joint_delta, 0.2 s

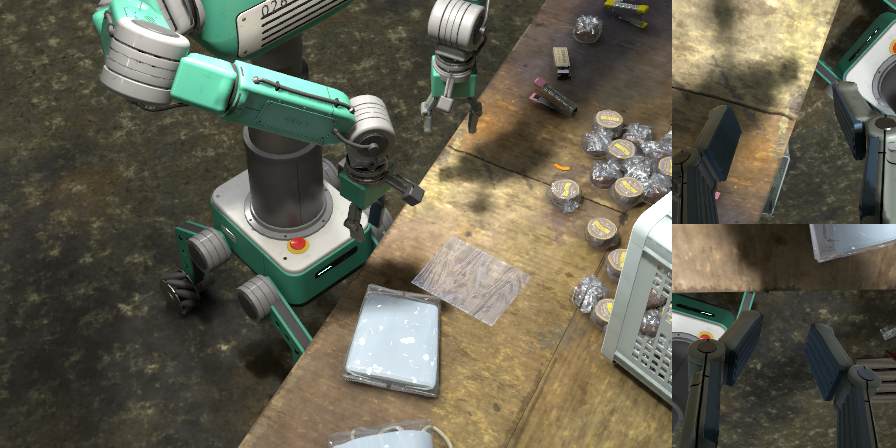R joints 125 27 47 107 -64 -60 53, 480 -188 125, -1 0 -100, 13 -99 0, 30. L joints 135 5 46 109 -47 -49 27, 418 57 150, 0 0 -100, -66 -75 0, 61. Torso joints 228. Base. Camera 1380 -970 1464, -52 42 -74, 65 76 -3

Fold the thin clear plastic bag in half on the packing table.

R451432525419506501488484 L493517497537462516447492 B500500500
